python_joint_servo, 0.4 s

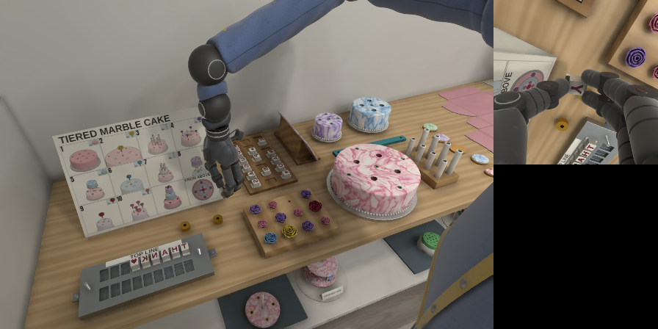R joints 90 41 -110 109 -71 -6 -11, 686 -216 947, -1 1 -100, -98 21 1, 14, tips 0 -19 176, 15 16 178, -15 19 178. Torso joints 855. Camera 244 271 1563, 46 -62 -64, -82 -57 -3
arm.servo_j([1.578, 0.720, -1.923, 1.909, -1.238, -0.103, -0.190])
arm.gripper.move(0.014)
arm.move_thumb(0.000, -0.019, 0.176)
arm.move_index(0.015, 0.016, 0.178)
arm.move_middle(-0.015, 0.019, 0.178)
torso.move(0.855)

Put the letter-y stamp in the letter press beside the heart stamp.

arm.servo_j([1.608, 0.549, -1.964, 1.866, -1.207, -0.064, -0.880])
arm.gripper.move(0.000)
arm.move_thumb(0.000, -0.014, 0.174)
arm.move_index(0.015, 0.014, 0.177)
arm.move_middle(-0.015, 0.013, 0.176)
torso.move(0.853)
